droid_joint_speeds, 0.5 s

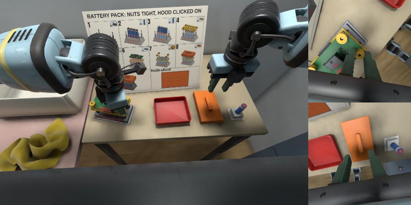R joints 122 50 -97 115 -89 86 64, 461 -226 931, 1 0 -100, 1 -100 1, 36. L joints 112 30 -92 115 -95 88 12, 422 92 893, 1 0 -100, -95 -30 -1, 19. Torso joints 408. Base. Head -3 58. Camera 181 -3 1300, 53 -3 -84, -5 -100 0

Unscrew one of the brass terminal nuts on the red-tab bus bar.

[0.01, 0.00, 0.01, 0.00, 0.01, 0.01, 0.00, 0.67, -0.05, 0.01, 0.07, 0.01, -0.03, 0.05, 2.14, 0.90, -0.003, 0.000, 0.000, 0.000, 0.00, 0.00]
